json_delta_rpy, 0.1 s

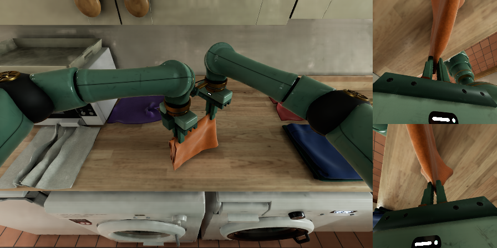R 550 -89 1062, -1 0 -100, 73 68 -1, 9. L 442 24 1063, -1 0 -100, -74 -67 0, 11. Base. Head 0 46. Camera 122 0 1455, 70 0 -72, 0 -100 0

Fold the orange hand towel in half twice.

{"right": {"position": {"x": -1.2, "y": -1.7, "z": 0.2}, "rotation": {"roll": 0.1, "pitch": 0.0, "yaw": -3.5}, "grip": 0.06}, "left": {"position": {"x": 6.3, "y": 3.6, "z": -0.2}, "rotation": {"roll": -0.1, "pitch": 0.1, "yaw": -3.2}, "grip": 0.05}}
